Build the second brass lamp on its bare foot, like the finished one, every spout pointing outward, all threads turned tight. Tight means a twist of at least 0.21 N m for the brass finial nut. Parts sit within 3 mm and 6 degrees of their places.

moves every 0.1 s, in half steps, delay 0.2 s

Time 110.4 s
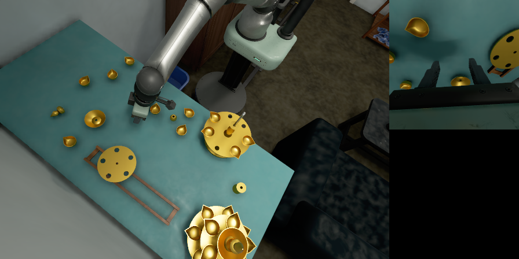C566 R471679338474597502492500400055e538594405

R404510556499462508500
R411510561497462510500
R416512567497462510500
R419510572498460507500
R420510574498460507500e451524578
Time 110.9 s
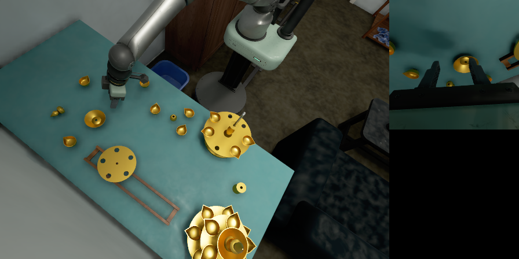C566 R445682354468594490529500404055e526597419

R420510574496462508500
R422510572495462506500
R425508570495462506500
R431510565495466506500
R451508548496474505500
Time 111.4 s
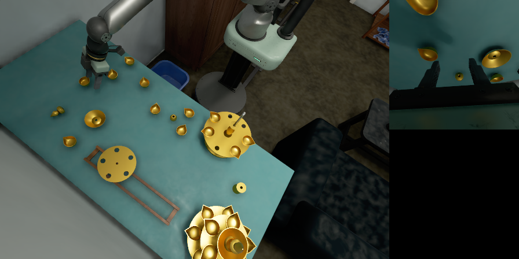C566 R423685374468591475563500422055e513605438

R467506533498482504500
R484502515
hold
hold
hold
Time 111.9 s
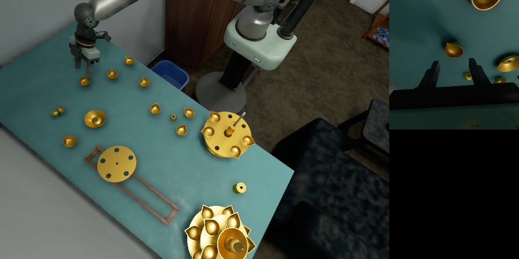C566 R413686384471590467575501434055e508616447

R498508497
R496520495
R496534491
R494544489499502498500
R491544489
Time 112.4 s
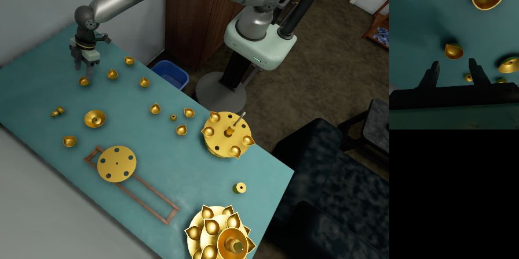C566 R413688384470590467575501434055e508618446

R493538490
R495524494
R496514495
hold
R500504500
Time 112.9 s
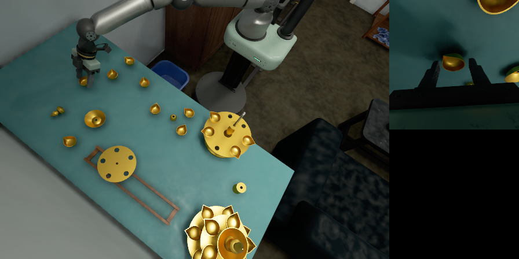C566 R411699381471590467575500434055e507629441

hold
hold
R500498500500500500460
R500498500500500500460
R500500500500500500460
R500502500500500500490
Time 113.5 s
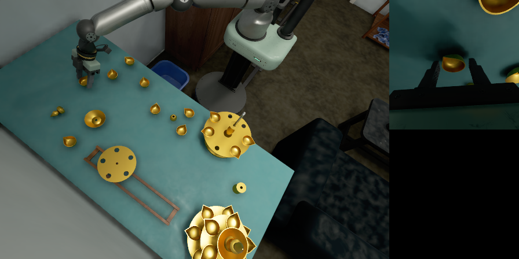C566 R411699381471590467575500434055e508630440

R500500500500500500490
R500500500500500500490
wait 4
R500490500
R502478499
R514462502
R531452501
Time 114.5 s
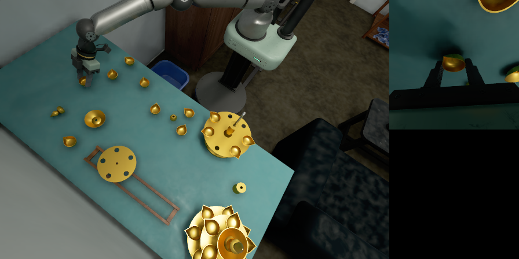C566 R411698381471590467575500434042e508630440

R555452503
R576462504500498500500e517392558
R592464508e527392552
R600464506500498497500
R606466504500498497500
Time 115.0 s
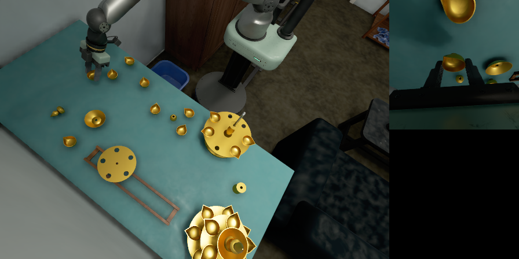C566 R425686382470589467575501434042e510606451

R608466506
R606466504500498500500
R606470500500496500500
R605480492
R606488484500498497500
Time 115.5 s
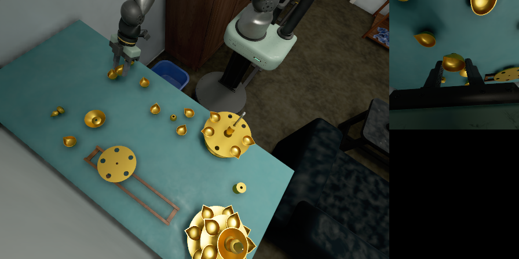C566 R454677383470589466576501435042e524578457

R607494476
R608498473500498500500
R607500471500498500500
R607500471
R608500473500498497500
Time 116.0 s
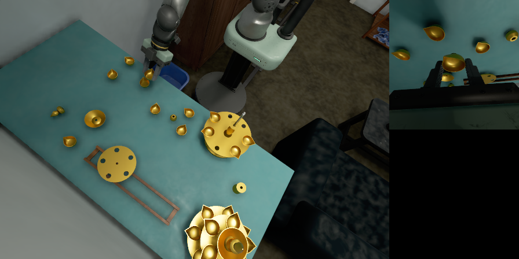C566 R481675379471589466577500436042e541562451

R608500473
R604500471500498500500
R604500468
R603500464500498500500
R600500456
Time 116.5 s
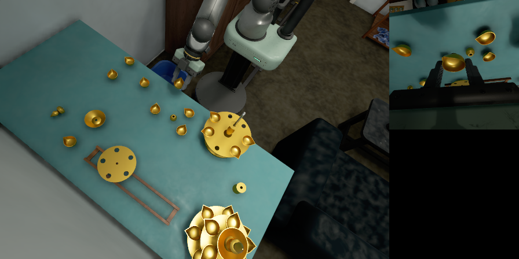C566 R514675370472589465578500437042e560553440

R597500449500498500500
R596500444
R595500443500498500500e560502464
R596500441500496500500
R591500445
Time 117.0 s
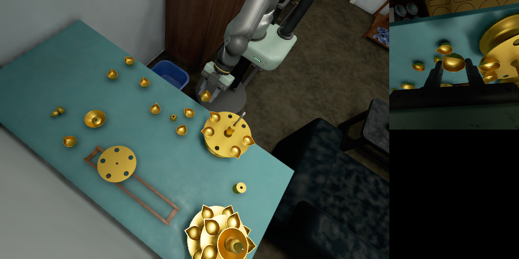C566 R541675357473589464579499438042e581550427

R585500447
R567500459
R544500472500498500500
R522500486
hold
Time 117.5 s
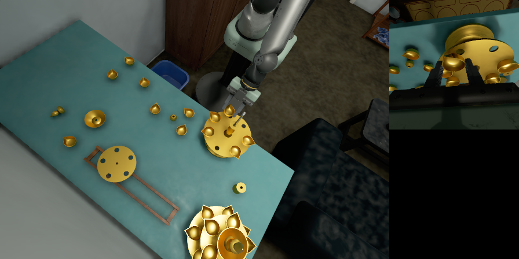C566 R563675343473589464580500440042e595552420

hold
R501502502
R503506500
R500508500
R498510501
R498510501
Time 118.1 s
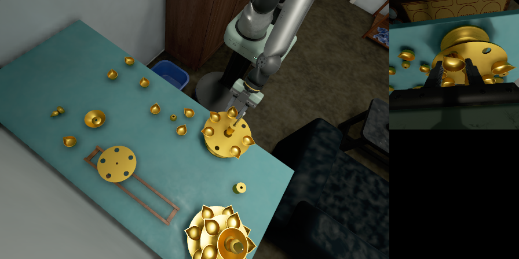C566 R565675342473589464580499440042e597553418

R500510500
R502508499
hold
R500502500
hold
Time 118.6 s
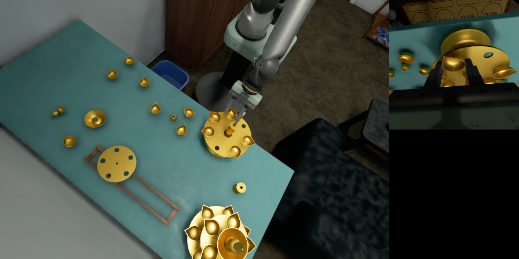C566 R565678342473589464580500440042e598554416

hold
hold
R500500500498502501514
hold
R500500500500500500500
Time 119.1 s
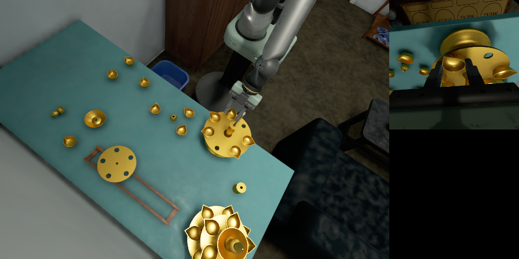C566 R565678342473589464580499440042e598554416

hold
hold
hold
R502490503
R503478508
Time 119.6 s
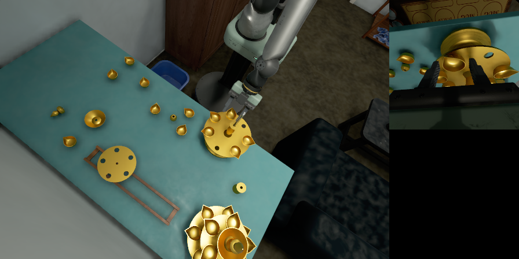C566 R565678342473589463580499439056e599554416

R501468514502502499500
R493464520500508497500
R470472533502520496500
R446488544506530495500
R425504553507540492500
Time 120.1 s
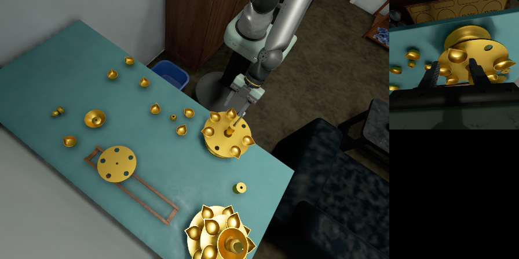C566 R563671346472589465577499436056e597551422

R413514557507546492500
R407518559507548492500
R407518559506548491500
R408518561504550489500
R409518559503548490500
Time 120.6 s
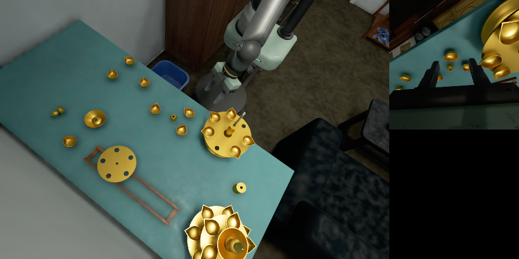C566 R541673361468593483544499410056e589550424

R409518559503548490500
R411516558503548490500
R411518558501548489500
R410518557499548488500e434522500
R411518555497548490500e432524504
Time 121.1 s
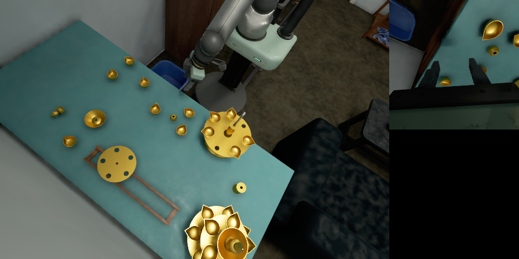C566 R516678378474597499498499400056e576554421

R413518557497548490500
R413518554497548490500
R411516555496548491500
R411516555494548492500
R410518554494548492500
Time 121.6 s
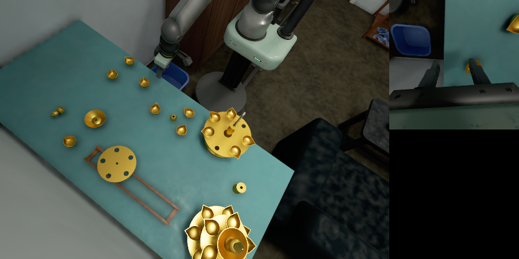C566 R491683393487599506453499412056e558562422

R412518553494548492500
R412516553492548493500
R415516550491546494500
R422516547492542496500
R443510534495530496500
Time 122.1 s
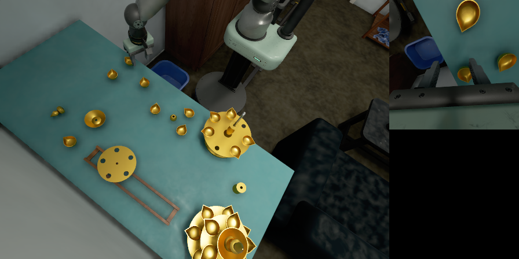C566 R466688409497600504418500443056e539574425

R463506521496518498500
R482504509497510500500
hold
hold
hold
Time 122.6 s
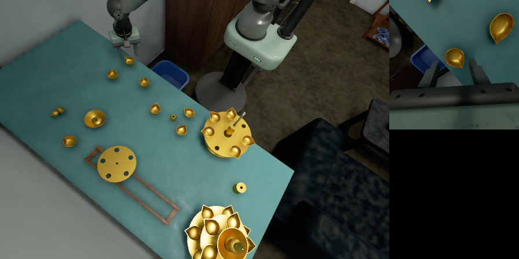C566 R454690415500600500408500462056e529582429

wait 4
R502498499
hold
R500500500
hold
R500506500
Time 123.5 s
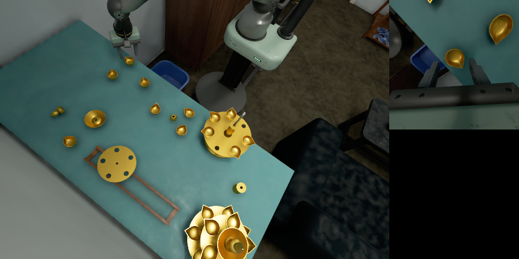C566 R455690415500600500408500462056e529582429

R500518500501498502500
R497532500
R497544500500498500500
R498542501500498500500
R500528500
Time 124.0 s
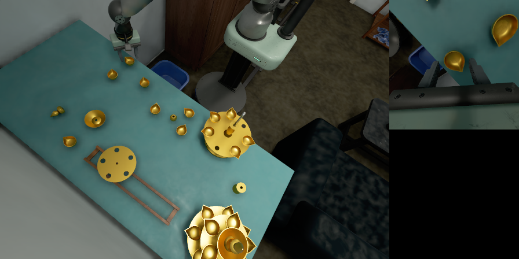C566 R454695415500600500408500461056e528584429

R500514500
hold
R500500500
hold
hold
R500500500500500500460
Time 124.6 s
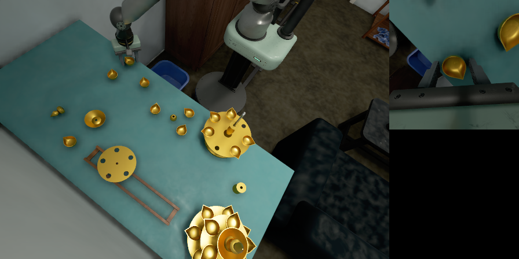C566 R454701415499600500408500460056e526588428

R500500500500500500460
R500500500500500500460
R500500500500500500490
R500500500500500500490
R500500500500500500490
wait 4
R500490500
R502478499
R506466488500496500500
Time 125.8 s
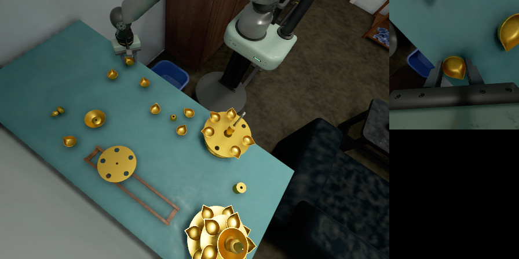C566 R454701415499600500408500460041e526588428

R513458475500490500500
R526460452500484500500
R536464432500478500500
R542468417502472499500
R543470412502470499500
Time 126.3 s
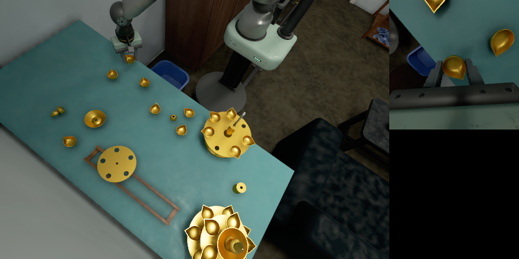C566 R457692409499600500411499454041e531582427

R545472410500468500500e529486478
R546472409500468500500
R546472412500470500500
R546474409500470500500
R547474411499470498500
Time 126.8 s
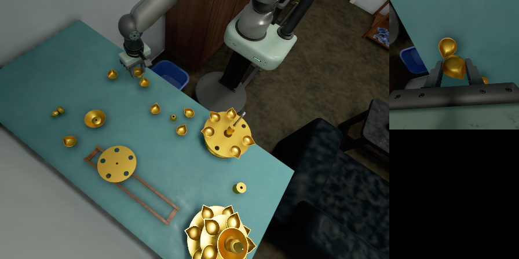C566 R468684387499600500427500432041e539578419

R550478411499470498500
R557484413500468500500
R562492417500468500500
R565496420500470500500
R569498422500470500500
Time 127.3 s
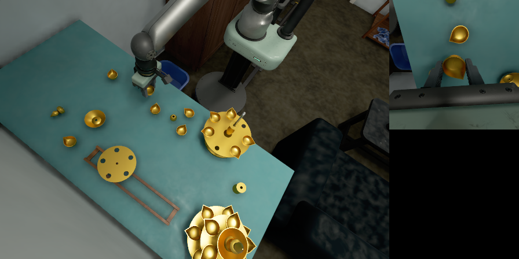C566 R484677360500600500452500412041e547578411

R570500421500468500500
R569502422500470500500
R569502422500470500500
R570498424498470501500
R570500421498468501500
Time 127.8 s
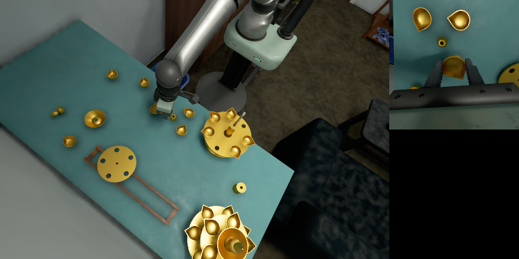C566 R503677338500600500481500402041e555580402

R570500421500468500500
R570500421500470500500
R570500424500470500500
R574500438500470500500
R579502455499470498500
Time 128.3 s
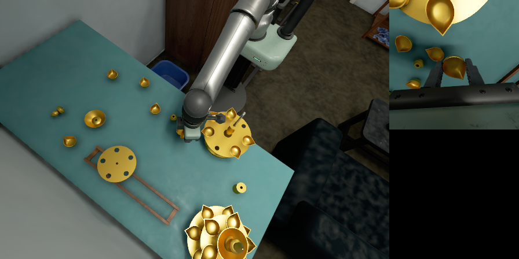C566 R523677316499600500511500401041e562588392

R581500481499470498500
R580500502500474500500
R561498511500480500500
R540498510500488500500
R519500505500494500500
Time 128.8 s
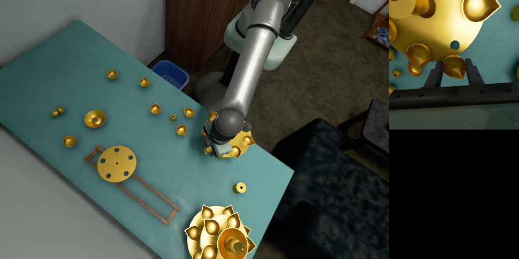C566 R544677306499600499538500408041e571588388

hold
hold
hold
R498502501
R500506503
R501510502499502498500
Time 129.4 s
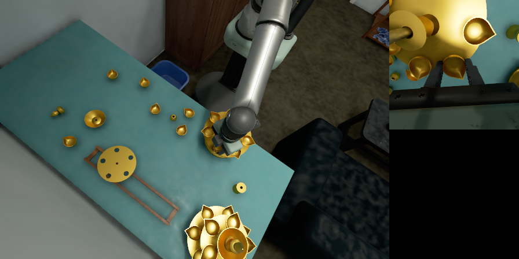C566 R550677308499600499544500410041e573585389

R500510500
R500510500
R500508500
hold
hold
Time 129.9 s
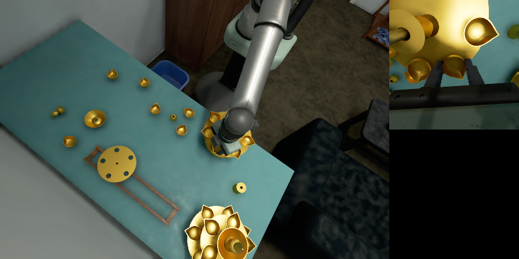C566 R550679308500600499543499410041e573586389

R500500500
hold
R500500500501500502514
hold
hold
hold
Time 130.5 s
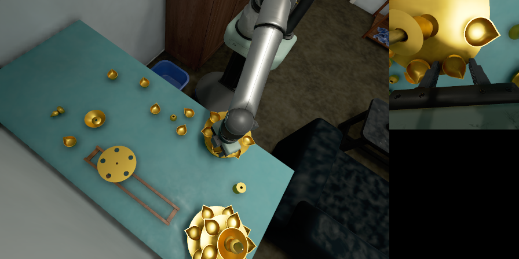C566 R550680308499600499543500410055e573586389

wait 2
R500490500
R500478500
R498462501499498498500
R494448505499494498500
R481440515502488499500e485476524
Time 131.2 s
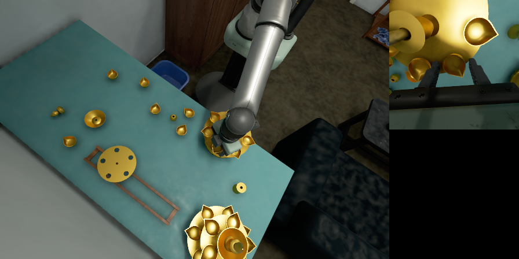C566 R550678308499600500543500410055e573585389

R467442523503482500500
R446458539500474500500
R435476550500470500500
R423490557500468500500
R419498559500466500500
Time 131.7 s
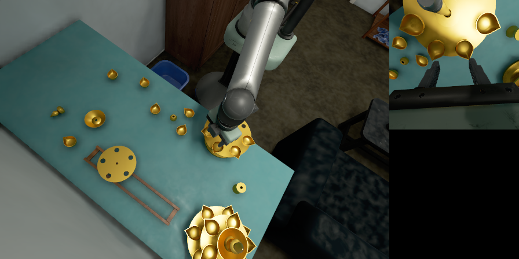C566 R542663313500600499556500417055e569578396

R416500562500468500500
R419502562502468499500
R424514558502468499500
R426528554501468502500
R431546551501468502500
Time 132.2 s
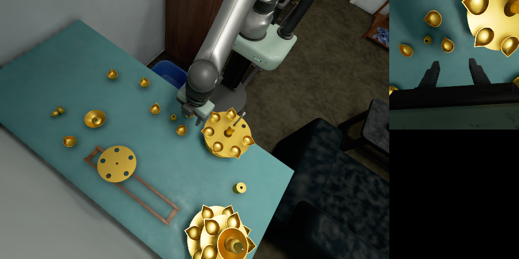C566 R520662330500600500579499439055e558573407

R437560549500468500500
R437568546500466500500
R438568545500468500500
R444566543500470500500
R449560539500472500500
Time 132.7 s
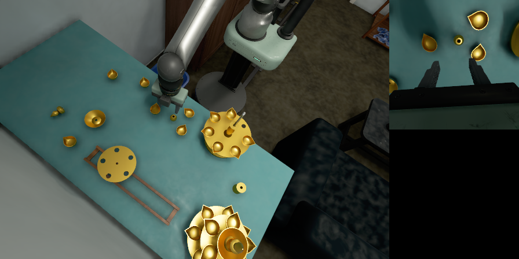C566 R501675344500600500594500467055e546578412

R463544528498480501500
R476528518498488501500
R489512509500494500500
hold
hold
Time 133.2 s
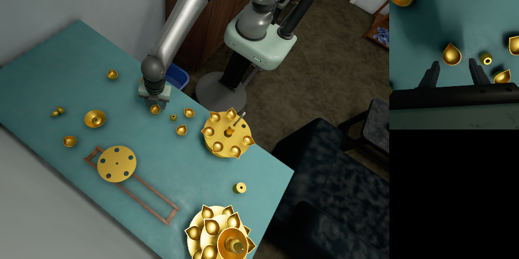C566 R489690353500600500599500488055e536585416

hold
R500512500501500502500
R499526498
R499538498
R497542500
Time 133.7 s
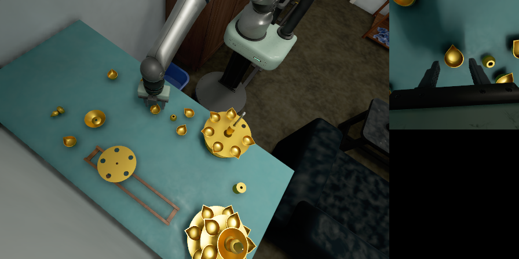C566 R488692354500600500599500489055e535586415

R500534500
R500522500
hold
hold
R500500500
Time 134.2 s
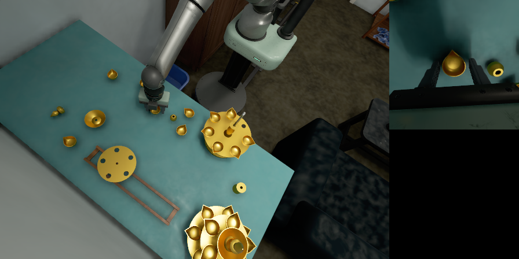C566 R488700353500600500599500489055e534591413

hold
R500500500500498500460
R500500500500498500460
R500500500500500500460
R500500500500500500490
R500500500500500500490
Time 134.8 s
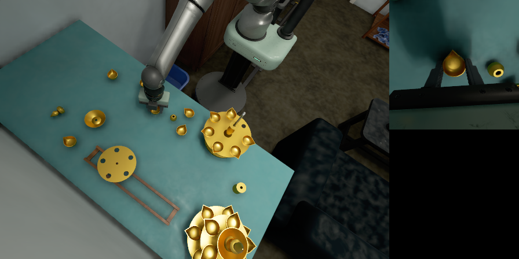C566 R488700353500600500600500490040e534591413

R500500500500500500490
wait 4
R500490500
R503478500500502500500
R512460503500504500500
R529446505500508500500
R553442507500514500500
R573442510500522500500e546434520
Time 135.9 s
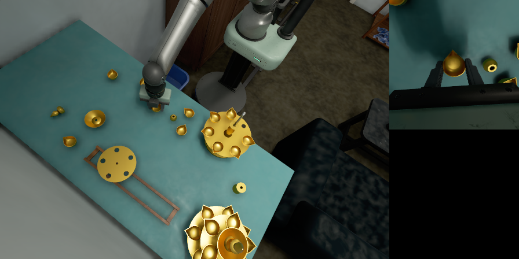C566 R490694354500600500599500488040e535587414

R585442513502524499500
R591444516502526499500
R594444514502528499500
R594446514502528499500
R594454508500526500500
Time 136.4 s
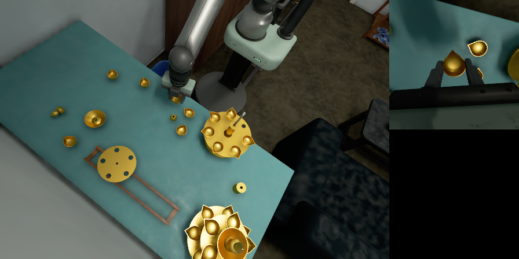C566 R512678357499600500594501466040e549569419

R600466499500526500500
R603480489502526499500
R604492481500526497500
R606498477499526498500
R605500475500526500500
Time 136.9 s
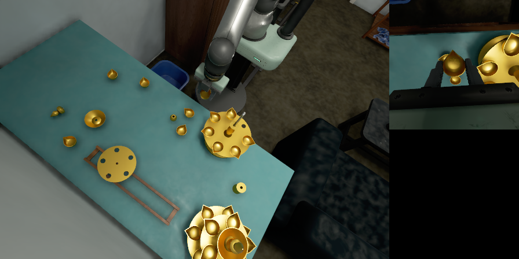C566 R540669357499600501582501443040e567556424

R606500474502528499500
R605502475502528499500
R593506467500526500500
R576514454499526498500
R549526439499526498500
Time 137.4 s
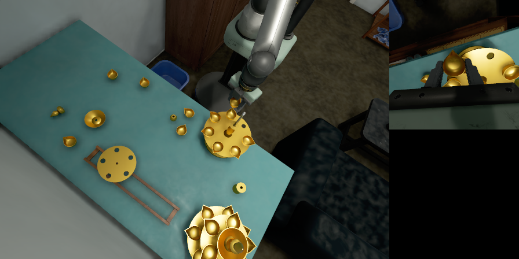C566 R569669350500600501565501424040e581554420

R528530431500522500500
R512526440500516500500
R504518459498510501500
R501510482497506500500
hold
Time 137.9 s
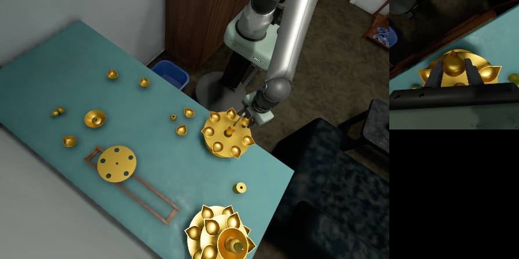C566 R579675334500600501548501412040e585562407

hold
hold
R499502498
R499506498
R500510500
R500512500
